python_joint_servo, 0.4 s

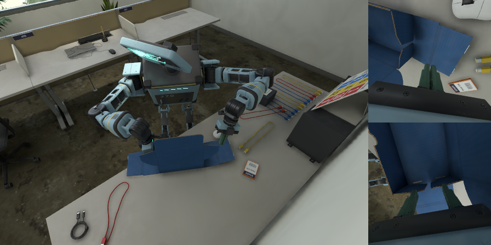R joints 123 31 -76 89 -85 96 -34, 561 -130 91, 0 17 -99, 100 4 0, 57. L joints 148 54 -106 108 -78 67 -125, 549 224 109, 27 -27 -92, 0 96 -28, 3. Torso joints 327. Base. Camera 1103 3 912, -67 3 -74, 9 99 -4
right.servo_j([2.142, 0.546, -1.318, 1.546, -1.477, 1.683, -0.592])
right.gripper.move(0.057)
left.servo_j([2.575, 0.938, -1.856, 1.878, -1.355, 1.175, -2.185])
left.gripper.move(0.003)
torso.move(0.327)
base.move(0.000, 0.000, 0.000)

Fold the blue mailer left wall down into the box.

right.servo_j([2.130, 0.546, -1.328, 1.552, -1.483, 1.678, -0.594])
right.gripper.move(0.058)
left.servo_j([2.375, 1.053, -1.787, 1.562, -1.015, 1.310, -2.670])
left.gripper.move(0.000)
